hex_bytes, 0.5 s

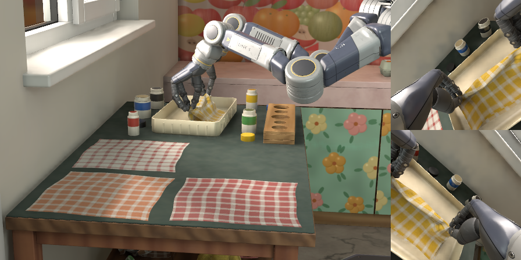R 26 425 2032, 8 100 0, -99 8 10, 0, tips 16 32 124, 21 44 123, 4 45 124, -13 47 122, -28 49 109. L -19 426 1836, 8 100 -2, 94 -8 -35, 0, tips 16 -35 124, 22 -48 125, 4 -47 124, -12 -47 122, -28 -49 109. Base. Camera 1278, 0 26 97, 100 0 0

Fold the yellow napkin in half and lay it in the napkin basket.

7EB88186585E8107FBFFF8008008008008008008008008008008008008008008007FE7868667A57F37F5FFF800800800800800800800800800800800800800800800800800800
